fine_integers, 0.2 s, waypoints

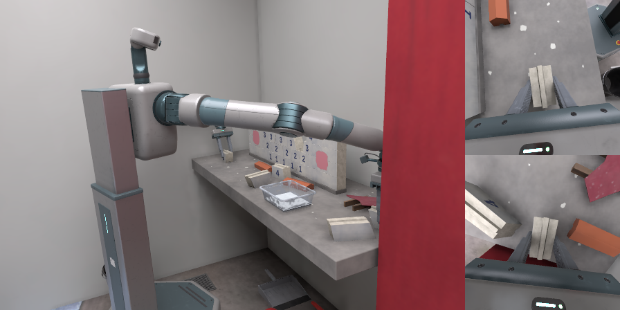R 476 -842 43, 0 0 -100, 100 -9 0, 49. L 711 280 43, -12 -39 -91, -96 29 0, 49. Base. Camera -653 -1378 592, 63 74 -25, 75 -66 -6
47630,-84240,4342,-23223,-21125,38,4931,71074,27996,4278,16580,-22318,3500,4925,0,0,0

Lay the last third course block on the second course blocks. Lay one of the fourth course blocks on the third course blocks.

47976,-83085,8144,-23231,-21124,11,3930,71174,26405,6968,16786,-22181,3521,3925,8,16,-2
